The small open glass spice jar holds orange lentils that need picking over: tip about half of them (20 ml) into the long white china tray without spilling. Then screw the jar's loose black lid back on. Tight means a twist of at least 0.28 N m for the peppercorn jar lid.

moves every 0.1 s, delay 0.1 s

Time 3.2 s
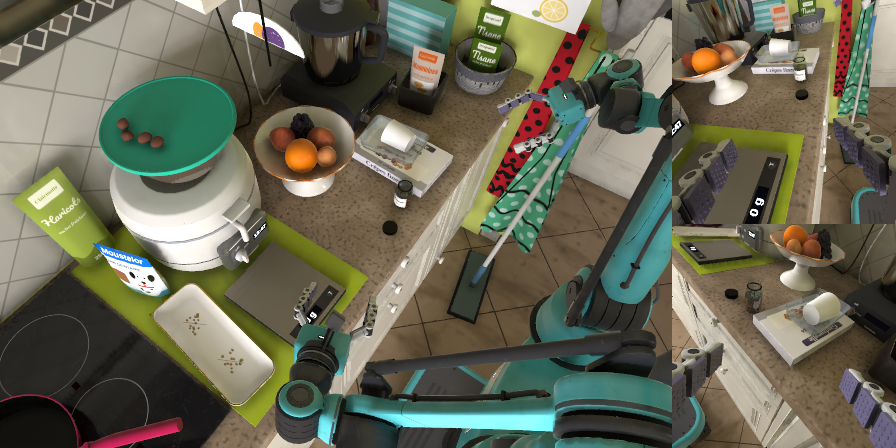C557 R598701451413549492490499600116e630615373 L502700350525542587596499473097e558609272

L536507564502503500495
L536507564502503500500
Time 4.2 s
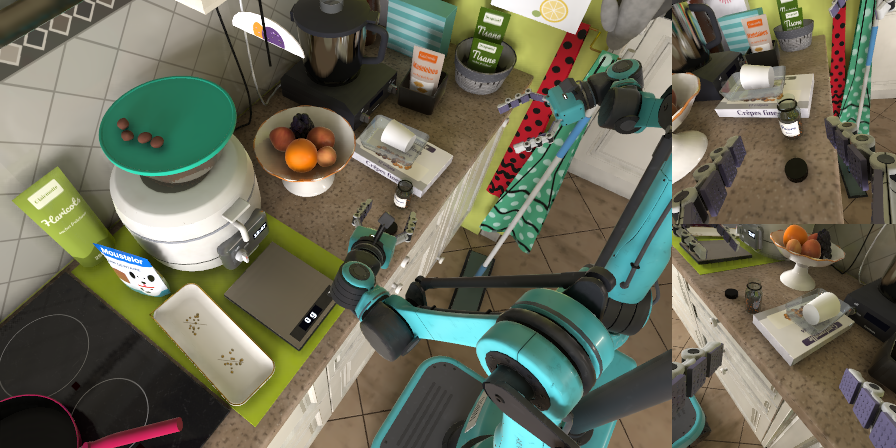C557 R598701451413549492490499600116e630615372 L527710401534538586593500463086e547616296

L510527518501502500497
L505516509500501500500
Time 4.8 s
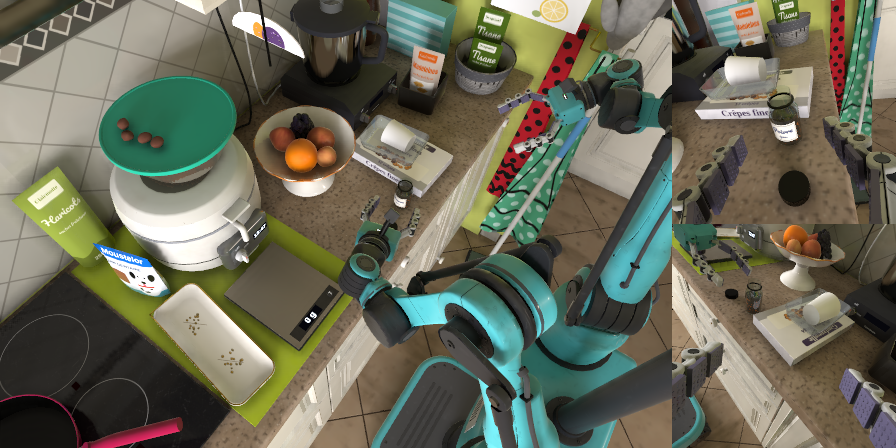C557 R598701451413549492490499600116e630615372 L531719407536537586592500461083e542621305

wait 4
L500498498
L500497497
L500496497
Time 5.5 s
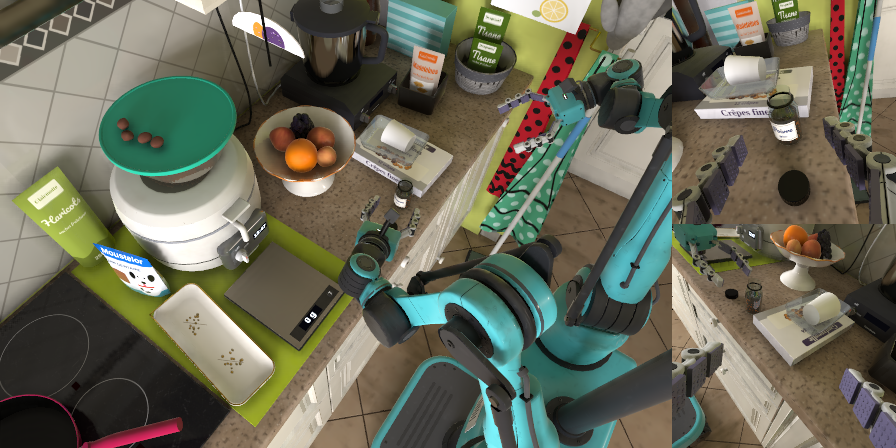C557 R598701451413549492490499600116e630615372 L530719407536538585592500461083e543620304

hold
hold
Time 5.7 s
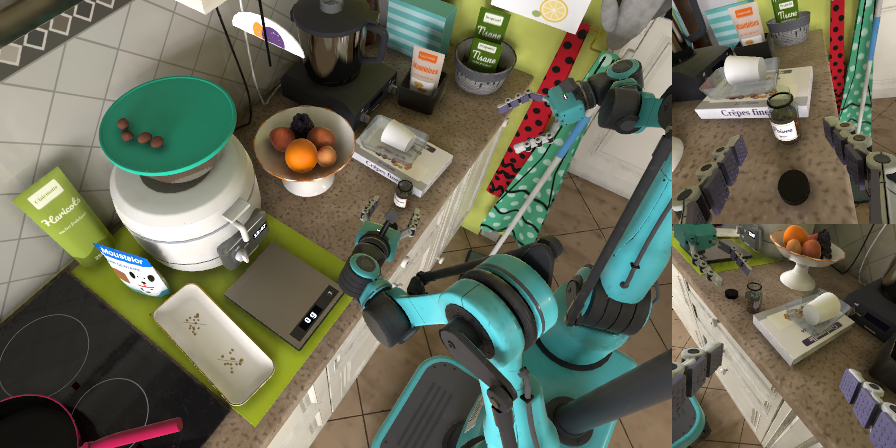C557 R598701451413549492490499600116e630615372 L530719407536538585592500461083e543620304

hold
L503503505
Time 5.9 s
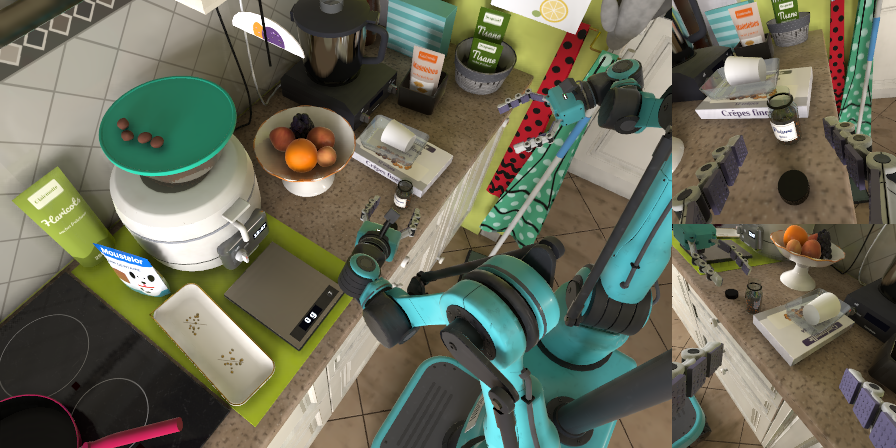C557 R598701451413549492490499600116e630615372 L530719407536538585592500461083e543620304

L507507513
L511513523
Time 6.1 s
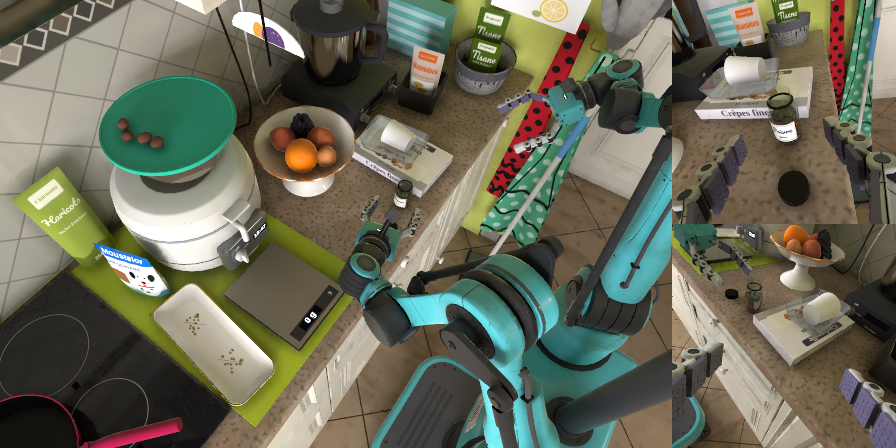C557 R598701451413549492490499600116e630615372 L531720409536538585592500461083e542621305

R500498499501500500500 L514517529
R498498497505497499500 L515517531
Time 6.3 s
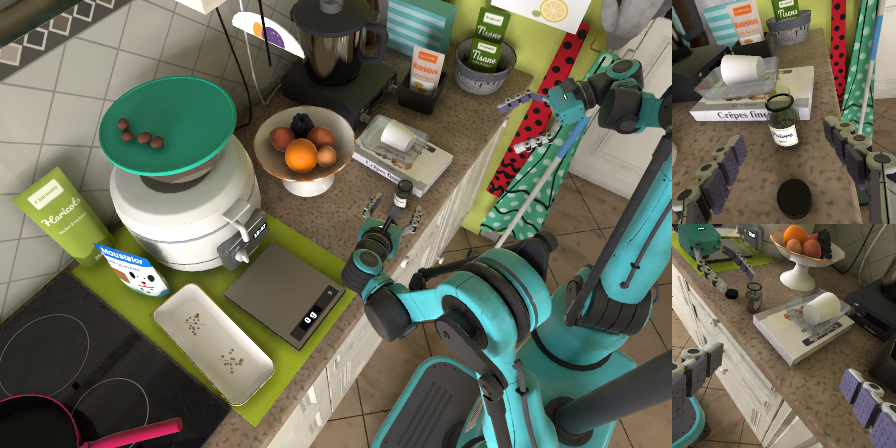C557 R598701451413549492490499600116e630615372 L533723413536538585592500461083e542623310

R494498495511494498495 L515515529
R488498491520488496500 L512511523
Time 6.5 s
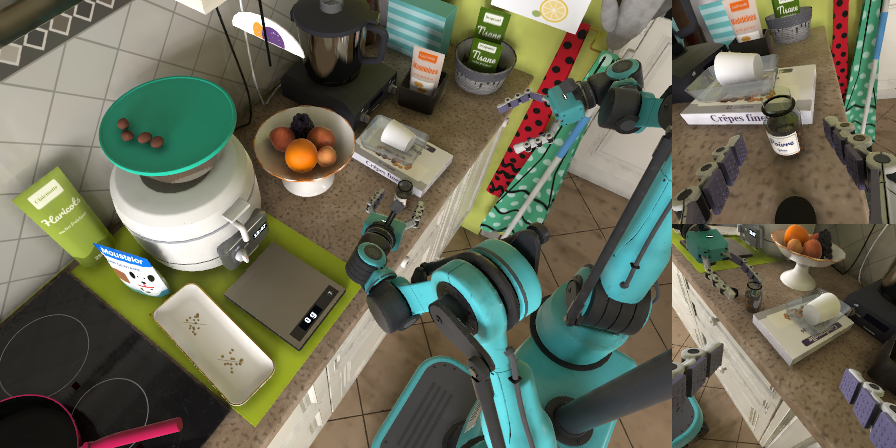C557 R597701451414550492488494599116e629614372 L535726419536538585592500461083e542626314

R482498487529483494491 L509507517500500500460
R478498484536478493500 L505504509500500500460
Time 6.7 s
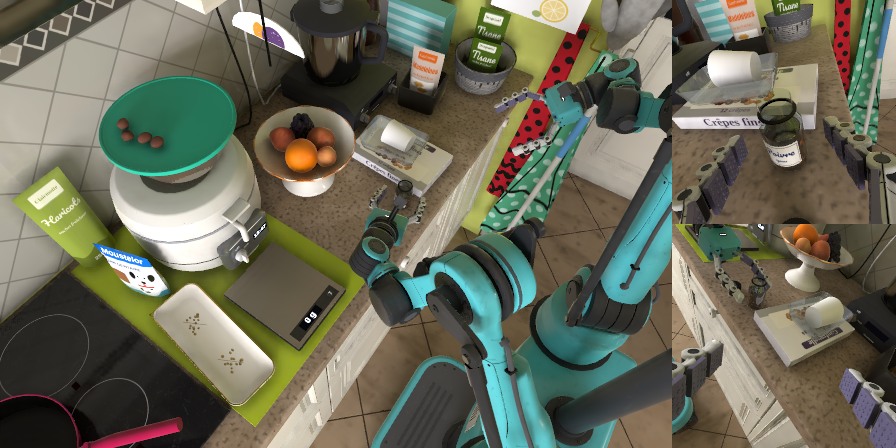C557 R595701449416553492479481596116e628613369 L537727422536538585592500461083e542628317

R476499483540475492488 L502501504500500500460
R475499482541473491500 L501499501500500500460
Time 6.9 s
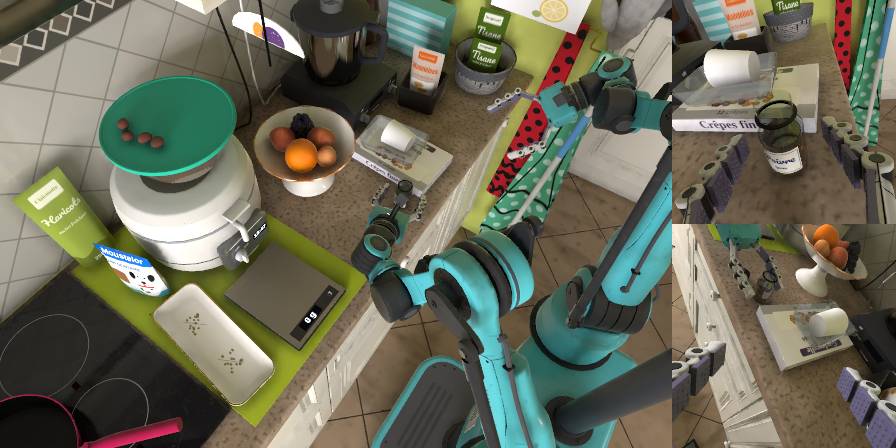C557 R591701447419558493466462586104e626611364 L537728423536538585592500461058e542628318

R475499483541471490497 L501498499500500500460
R474499482541470490500 L500498499501500500460
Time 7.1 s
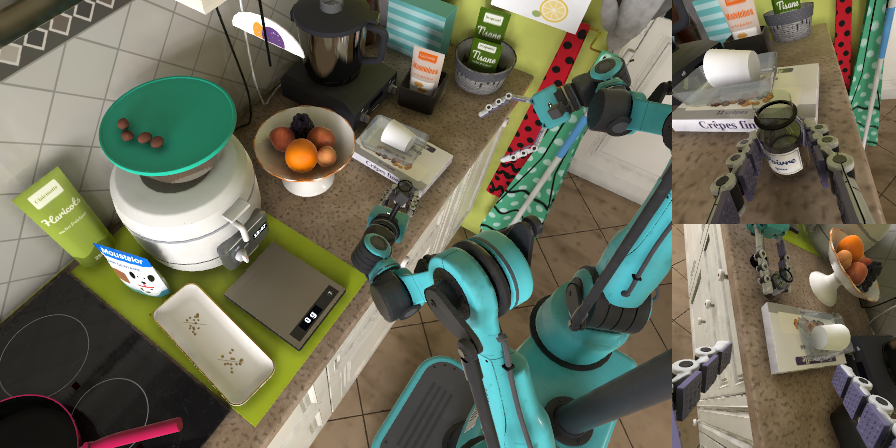C557 R587701444422563495452446569100e624610358 L537728424536538585592500461041e542629318

R474499482540468490497 L500497498501500500490
R474498482538467490500 L499492498500500500490
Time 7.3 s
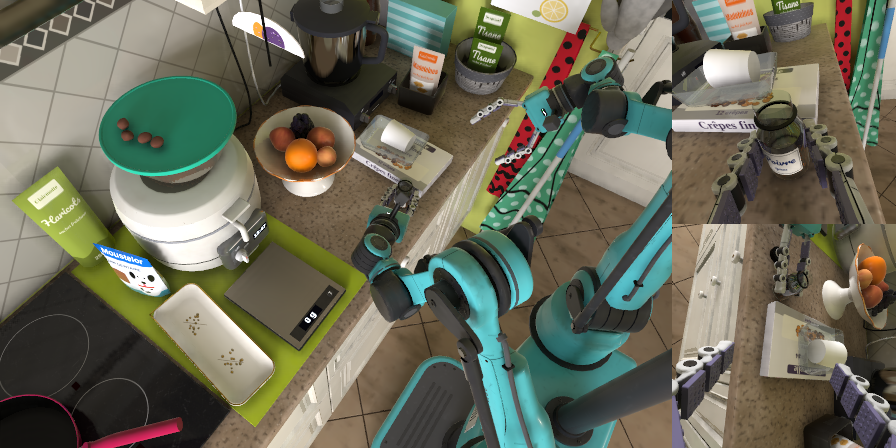C557 R582701441426568497439435545097e622609352 L537728424536537585592500461041e542629318

R475498482537466489497 L498486497500500500490
R475498482536465489500 L493476492500498501500
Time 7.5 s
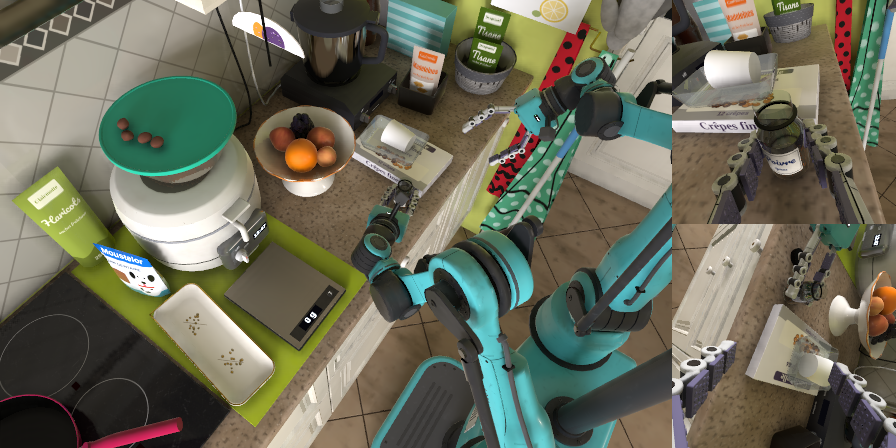C557 R578701438431572498429432519094e621608346 L537726423536538585592500461040e543628317

R475499482535464489496 L486470487501496503500
R474499482533462488500 L474470477501492507500
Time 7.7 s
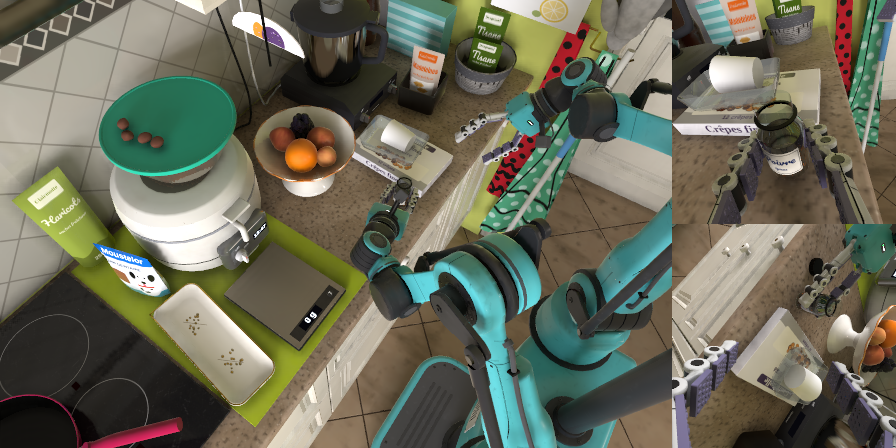C557 R574701436435576500424436491090e621608341 L535722422534538586593501463040e544624313

R474498482531461488497 L463476467502489510500
R474498482530460488500 L453484459502485513500
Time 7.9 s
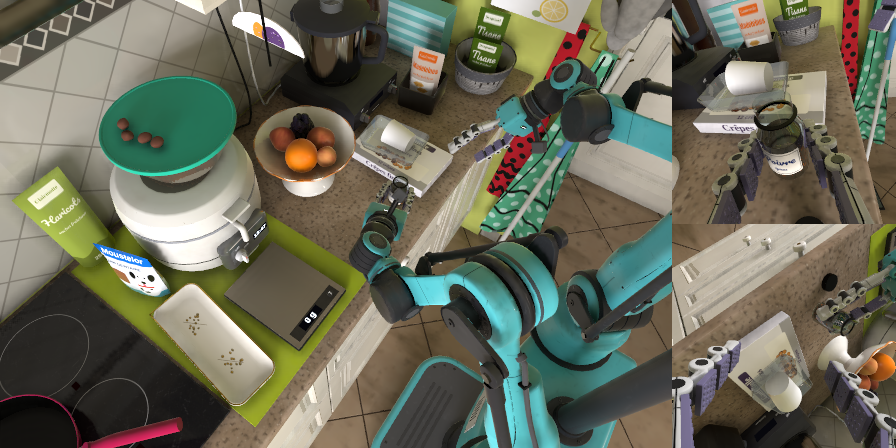C557 R570701433441580500425445463087e621608337 L530718417528539588594506467040e546620306

R474498482529459488497 L446491453502482515500
R474498482527458488500 L442494450502480517500
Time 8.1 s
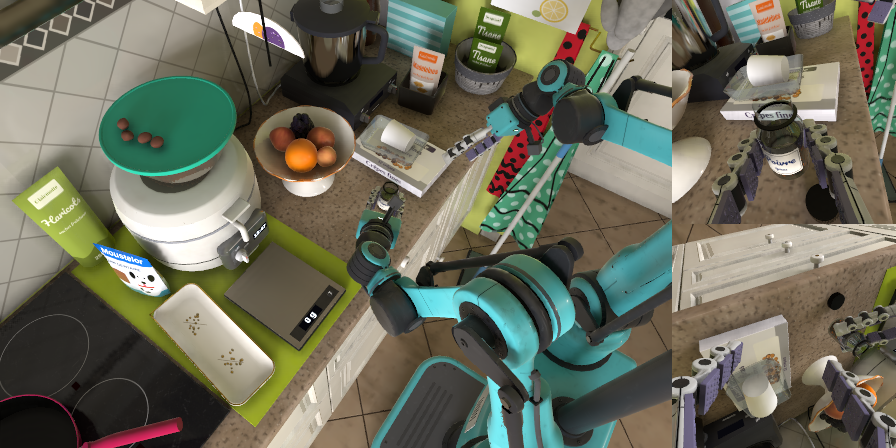C557 R566701430446584501433458439084e622608334 L522717410517540590596514476040e547618301

R474498482526458488497 L441496449502480518500
R474498483524457487500 L440496448501479518500
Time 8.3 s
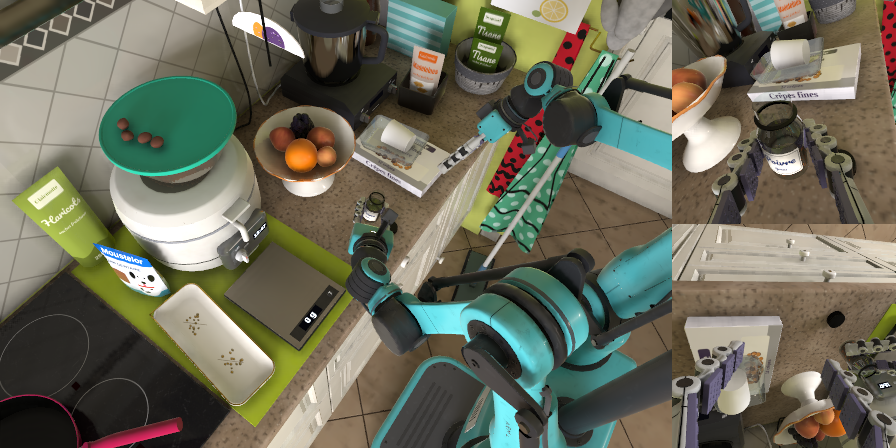C557 R562701427451587502448472419081e624609332 L513716402502540591596523487040e547616296

R474499482523456487496 L440496448501479518500
R474498482521455487500 L440496448500479518500
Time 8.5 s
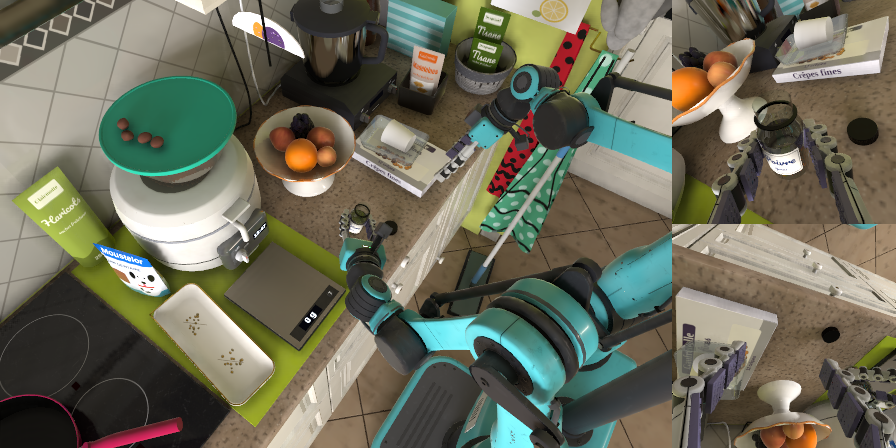C557 R558701424457590503468487406076e625609332 L504716393488540591595532498040e548614293

R474498482519454488497 L440496448499479517500
R475498483517453488500 L440496447496480517500
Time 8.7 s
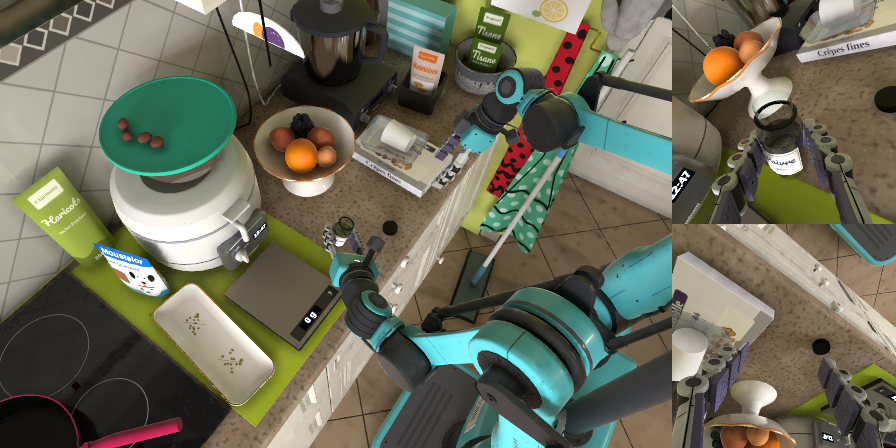C557 R553701421463593503492500400073e626609332 L494715385474538589591541508040e548614290

R475499483515453487497 L440496447493480516500
R474499482514453487500 L440496447491479515500
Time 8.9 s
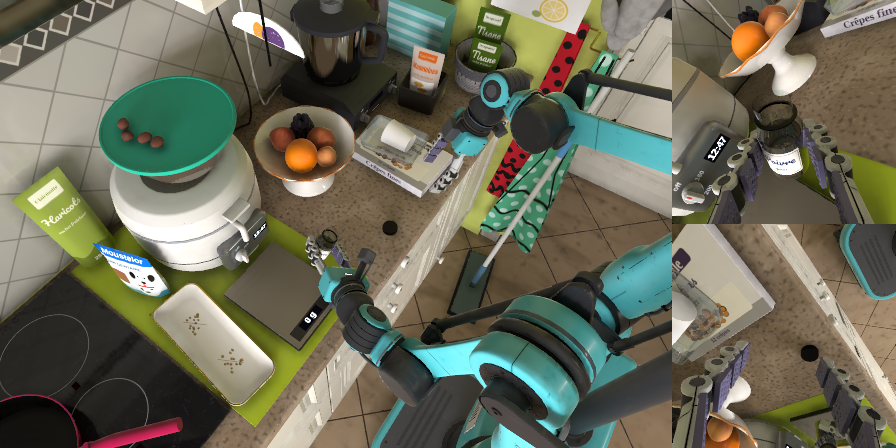C557 R549702419469595503519509402070e626609334 L485715376462538584585550516040e548613287

R474498482512452488497 L440496447490479515500
R474498482510451488500 L440495447490479515500
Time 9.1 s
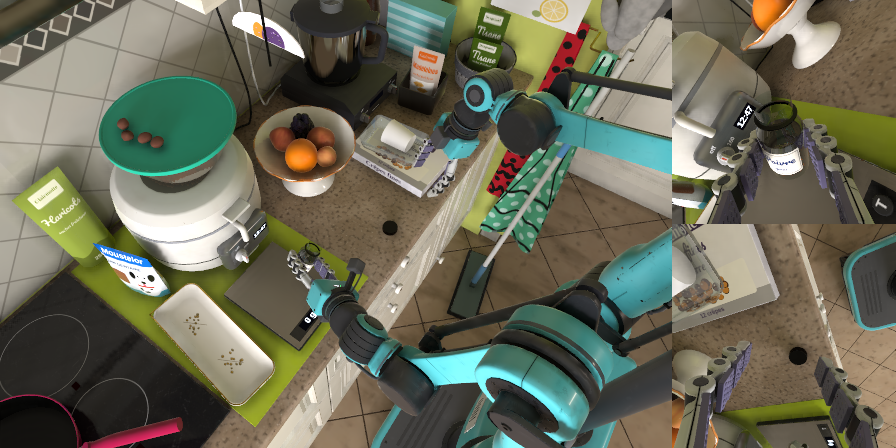C557 R545702416475597503545514412067e625608336 L475715368450540577579557523040e549612285

R474498483508451488496 L440495447489479515500
R474499482507451488500 L440495447489478514500
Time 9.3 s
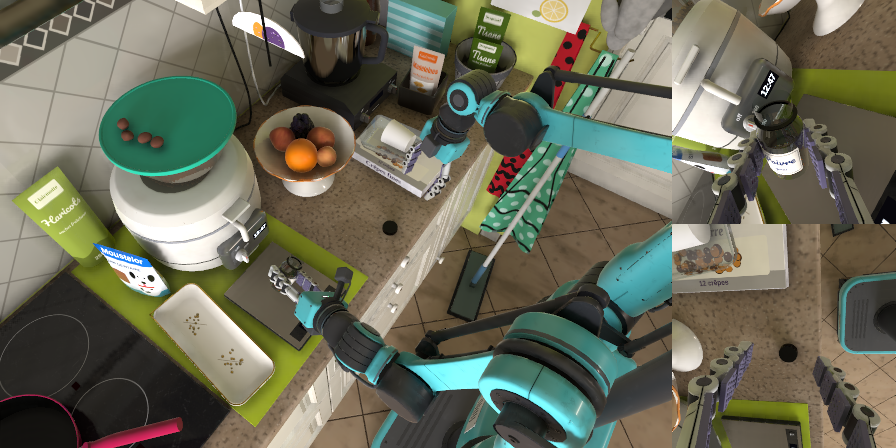C557 R541702413481598502568514428063e623608338 L466714359438540568571565527040e548612283

R474499482505451489497 L440496446489478514500
R475499482503450489500 L440497446488479514500
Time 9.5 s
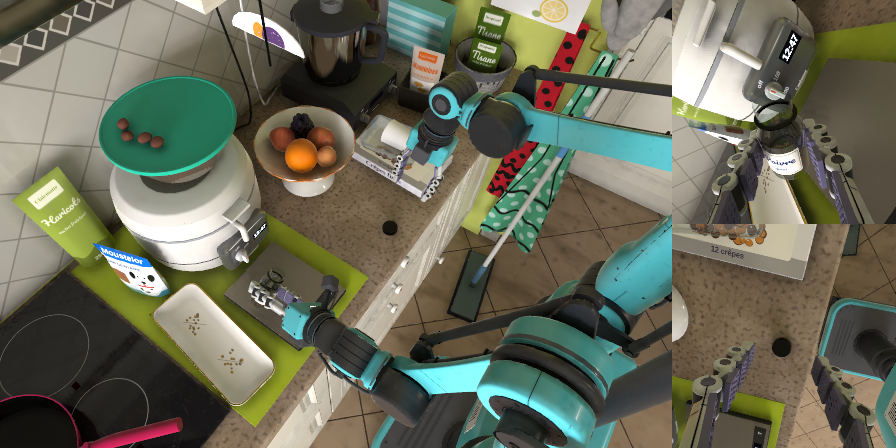C557 R537702410488599501586511450060e620608341 L457714350428539558563571531040e547612283

R476501483502450489500 L441499446487479513500
R479510486501450491500 L441503447486479512500
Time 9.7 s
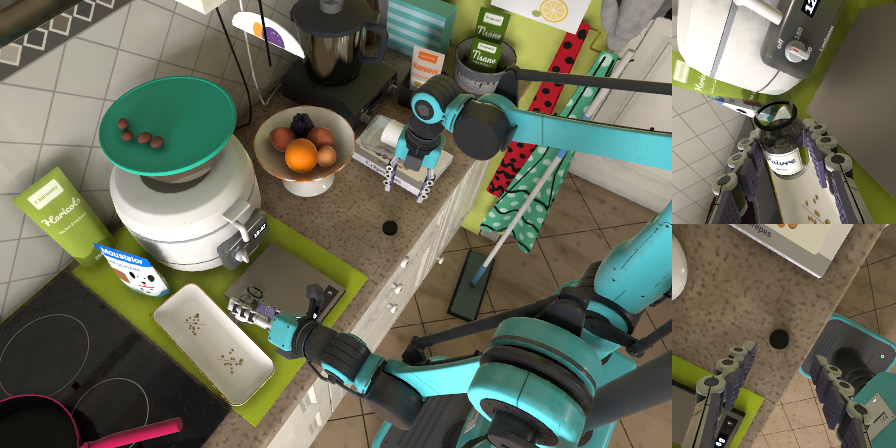C557 R533702407494600500597506476060e617608344 L448714341420537546554578532040e544613283

R484520489501450493500 L442507447485478510500
R491533493500451496500 L444510449485479508500
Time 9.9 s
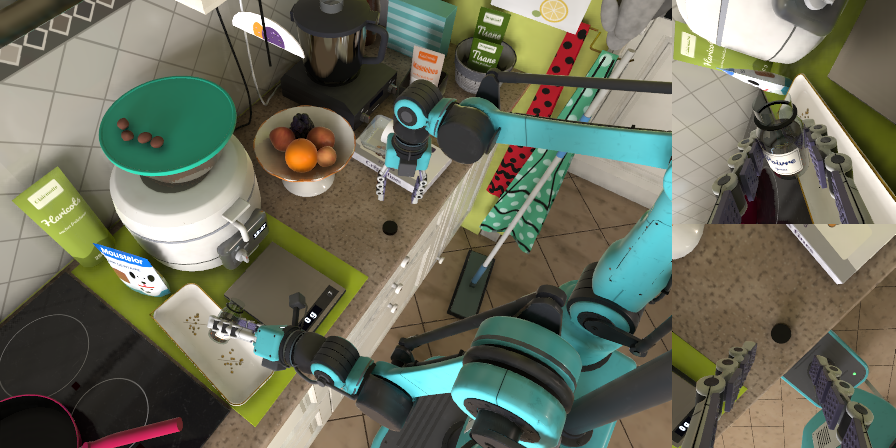C557 R530705405499600500600501504060e613609346 L438715333413536534546583531040e540615285

R496540496500453498500 L448510453486480506500
R499537498500462499500 L459508461488484505500
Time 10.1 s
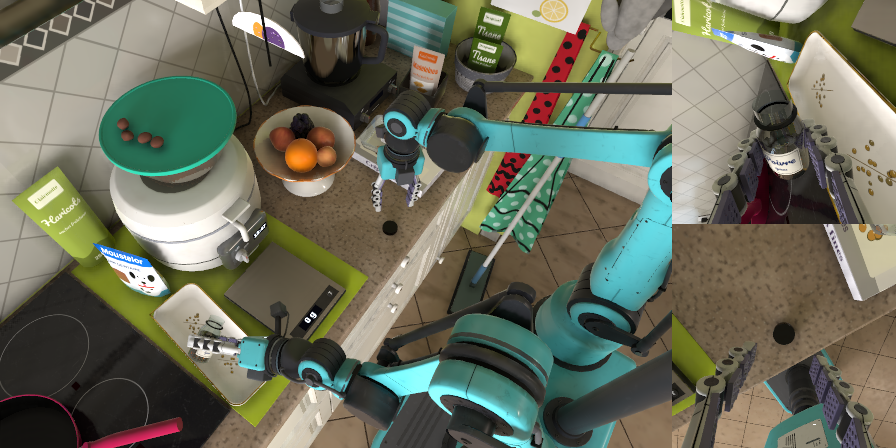C557 R528711404500600500595500530060e609609348 L430717325409535521540587529040e535617286

R500529499500472500500 L470505471491488504500
R501517499500484500500 L483502482494492502500
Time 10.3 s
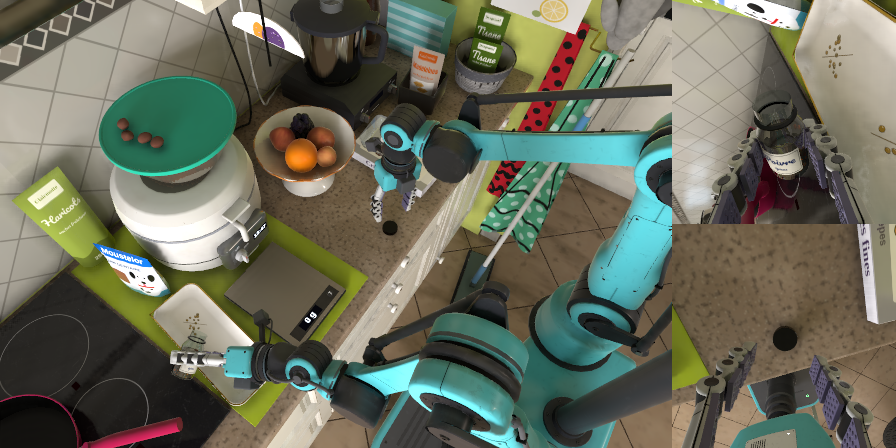C557 R528717404501600500588499547060e607610350 L424719319407535512537589526040e531619287

R502507499500492501500 L492500491497496501500
L498499497
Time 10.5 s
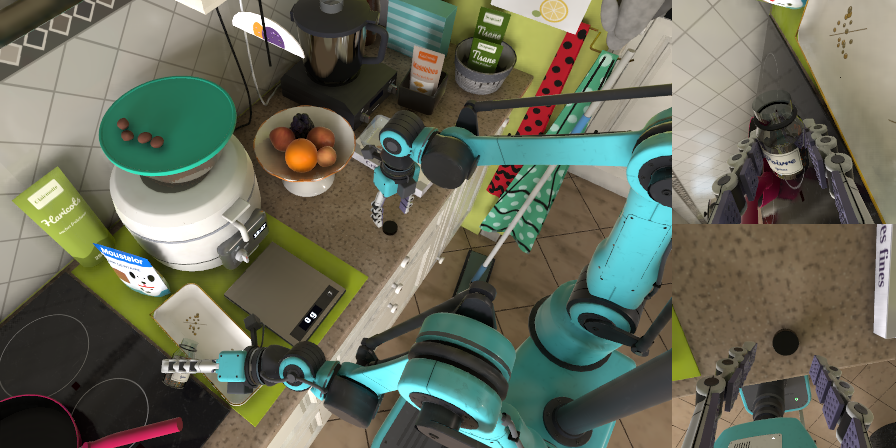C557 R528719404500600500585500553060e606610351 L422719317406534509535590525040e530620288

hold
R501499500
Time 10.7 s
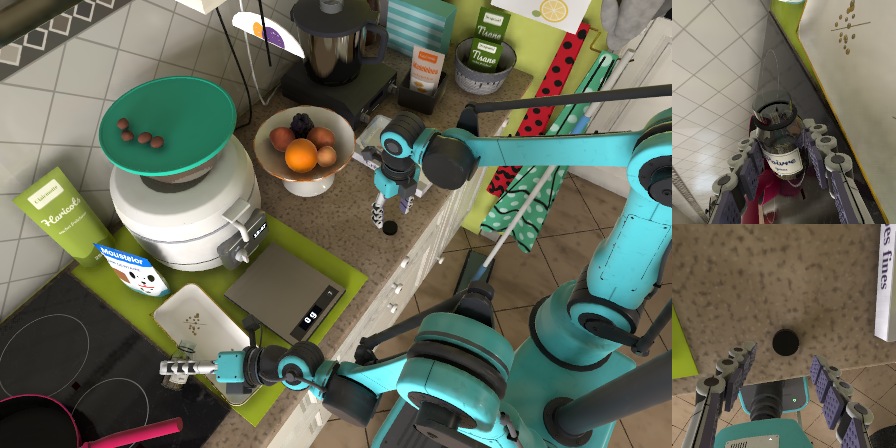C557 R528719404500600500585500553060e606610351 L422719317406534508535590525040e529620288

hold
hold
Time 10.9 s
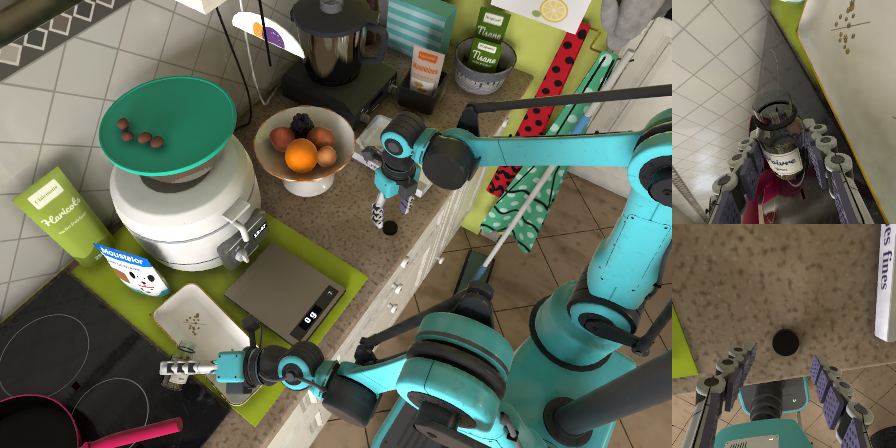C557 R528719404500600500585500553060e606610351 L422719317406534508535590525040e529620288

hold
L502498501
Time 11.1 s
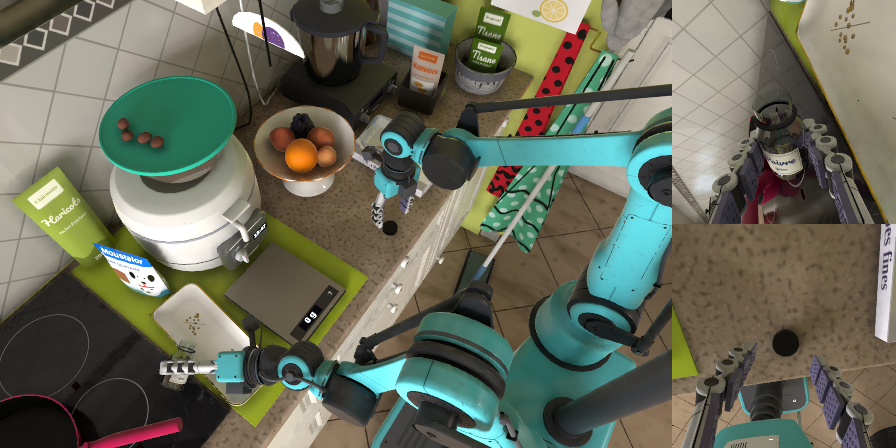C557 R528719404500600500585500553060e606610351 L422719317406534508535590525040e529620288

R502497499
L502498501
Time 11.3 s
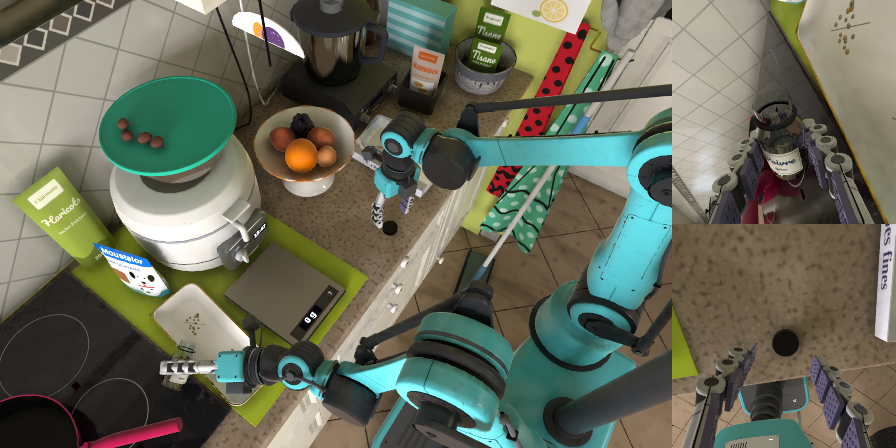C557 R528719404500600500585500553060e606610351 L422719317406534508535590525040e529620288

hold
hold
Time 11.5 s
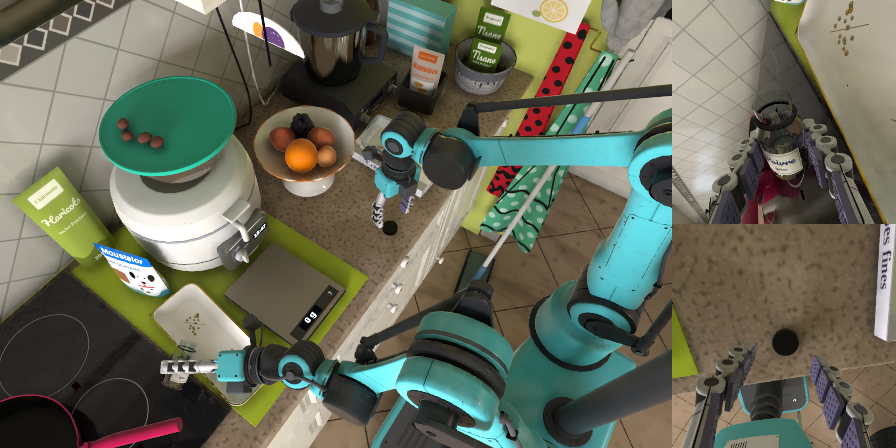C557 R528719404500600500585500553060e606610350 L422719317406534508535590525040e529620288

hold
R501508500 L500498499492503501500
R502518501 L499497499483506502500
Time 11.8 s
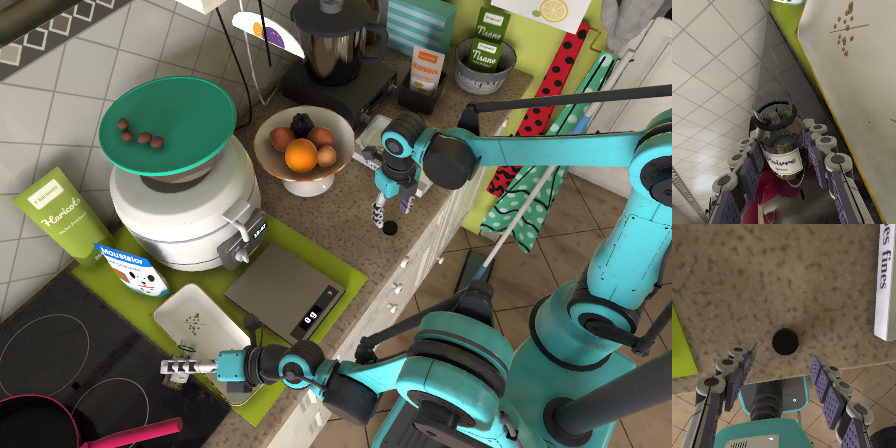C557 R528719404500600500585500553060e606610351 L422719317406534508535590525040e529620288

R502528501 L498498501473510504500
R502531501 L497498503467512504500
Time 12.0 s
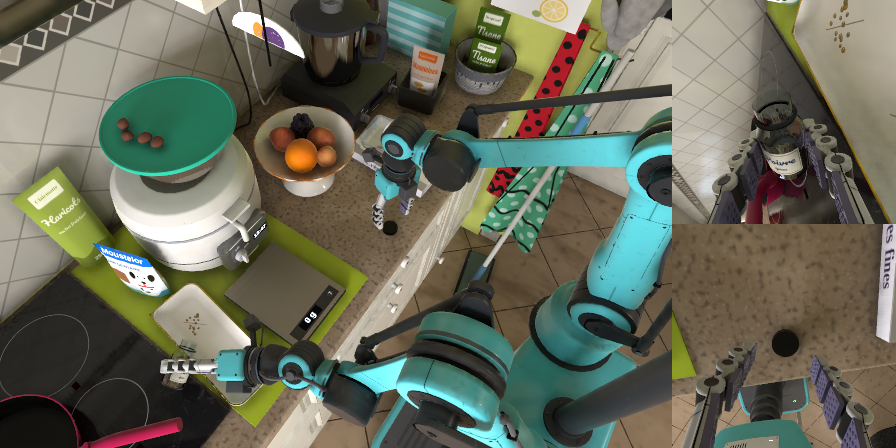C557 R529722404500600500585500553060e604611352 L422719317406534508535593514040e529620288

R501527500 L498497505464513505500
R501520500500500500460 L498497506463513505500
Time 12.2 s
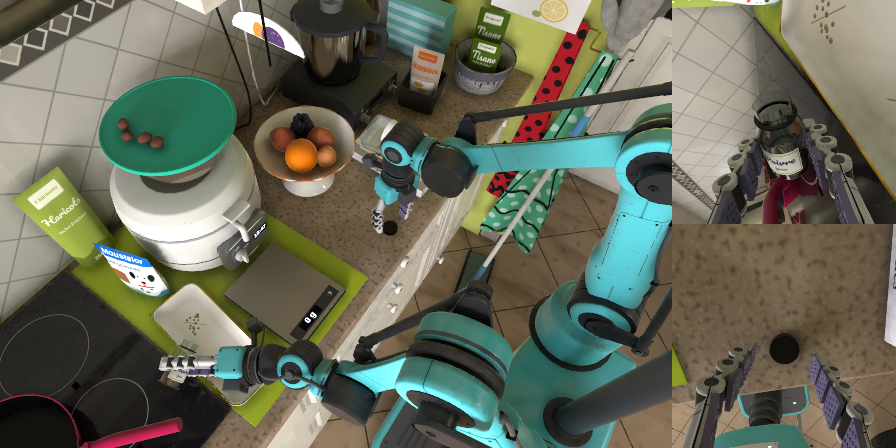C557 R529728404500600500585500553060e601612354 L421719318406534508534594494040e529620288

R501511500500500500460 L499496506466513505500
R502505499500500500460 L501497507469512504500
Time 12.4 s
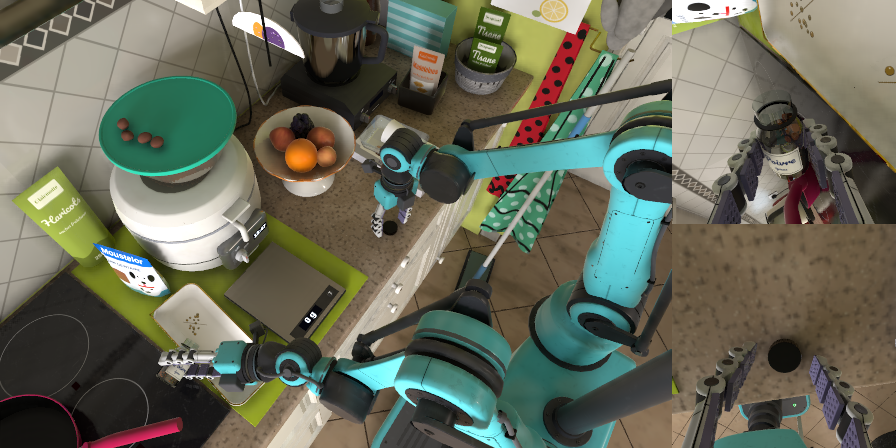C557 R529731404500600500585500553060e600612355 L421719319406534508531591472040e529620289

R501501499500500500460 L506498513474510503500
R501499499500500500460 L510499515478508503500
